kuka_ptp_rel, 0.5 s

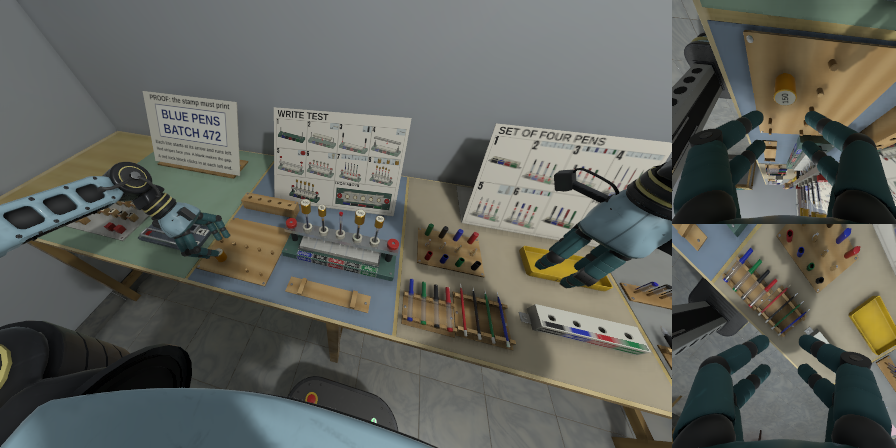R joints 141 67 -124 119 112 -94 87, 391 -277 258, 0 0 -100, 76 -65 0, 30, tips 19 -23 131, 19 23 131, -19 24 131, -19 -23 131. L joints 89 97 -104 99 -61 73 -1, 371 415 81, 4 -50 -86, 100 9 -1, 42, tips 18 30 131, 19 -29 131, -19 -29 131, -19 29 131. Torso joints 653. Base. Head 15 50. Camera 127 21 566, 62 17 -77, 26 -97 0

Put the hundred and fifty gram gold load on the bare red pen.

R: GRIP(30.2)
L: PTP_REL {A1 -0.13, A2 -0.17, A3 -0.01, A4 0.03, A5 0.00, A6 -0.22, A7 0.11}
L: GRIP(42.9)
